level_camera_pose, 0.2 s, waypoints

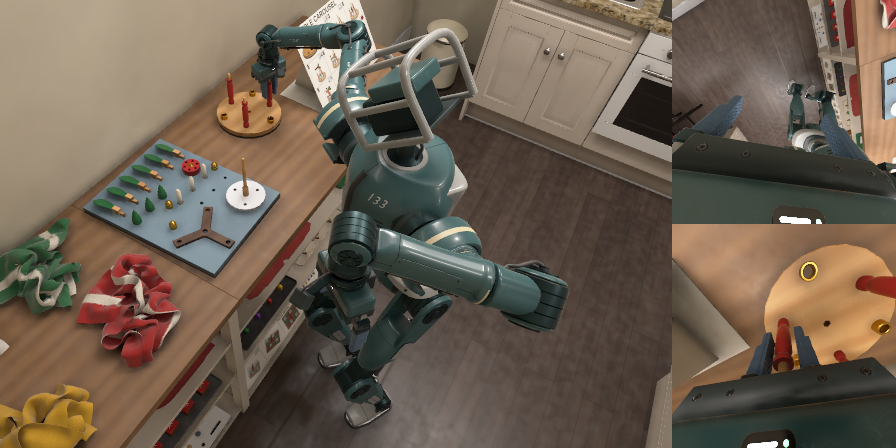R -137 1148 1476, -1 100 0, -73 0 -69, 29. L 68 783 436, 0 100 0, -43 0 90, 110. Base. Camera 1232, 6 78 62, 100 -8 0
R466787619499600500427500431029 L517696359500600500457500590110 B500500500

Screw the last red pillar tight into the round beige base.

R466787619499600500425500434000
